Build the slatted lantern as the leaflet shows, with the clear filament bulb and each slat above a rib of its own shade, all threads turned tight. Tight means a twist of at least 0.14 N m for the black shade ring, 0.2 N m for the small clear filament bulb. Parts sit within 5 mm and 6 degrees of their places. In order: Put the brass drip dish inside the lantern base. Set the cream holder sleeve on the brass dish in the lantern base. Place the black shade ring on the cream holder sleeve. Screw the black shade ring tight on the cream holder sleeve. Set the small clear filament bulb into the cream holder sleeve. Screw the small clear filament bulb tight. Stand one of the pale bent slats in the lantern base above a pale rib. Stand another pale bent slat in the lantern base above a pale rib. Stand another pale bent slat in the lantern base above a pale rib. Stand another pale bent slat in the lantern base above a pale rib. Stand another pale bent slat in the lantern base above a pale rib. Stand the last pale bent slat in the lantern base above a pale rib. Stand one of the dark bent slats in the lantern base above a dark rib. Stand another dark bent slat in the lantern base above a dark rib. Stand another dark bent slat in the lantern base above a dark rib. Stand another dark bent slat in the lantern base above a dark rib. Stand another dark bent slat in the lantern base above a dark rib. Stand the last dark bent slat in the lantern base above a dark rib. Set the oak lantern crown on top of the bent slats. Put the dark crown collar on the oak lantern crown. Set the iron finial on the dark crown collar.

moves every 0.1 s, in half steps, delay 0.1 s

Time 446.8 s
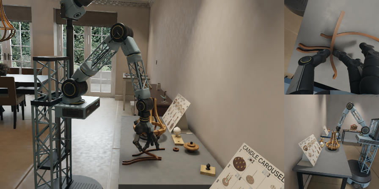C512 R506654574500600500580500560005t500484675i530594676m500512678r470595677e464482604

R478502439500428500500e476502433
R476504439500428500500e476504435
R476506439500426500500
R476508439500426498500
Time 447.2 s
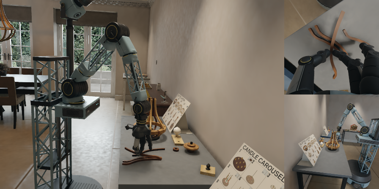C512 R502655562500600500544500590005t500484675i530594676m500512678r470595677e459482589

R476512437500428498500
R476514435498428498500
R478520441498434500500
R483526453500444500500
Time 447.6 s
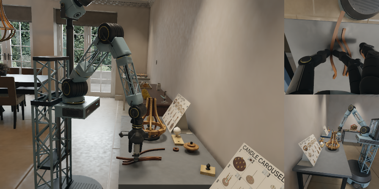C512 R496658547500600500485500599005t500484675i530594676m500512678r470595677e452484573

R489530470500462500500
R494530484500478498500
R498526494
R498522498
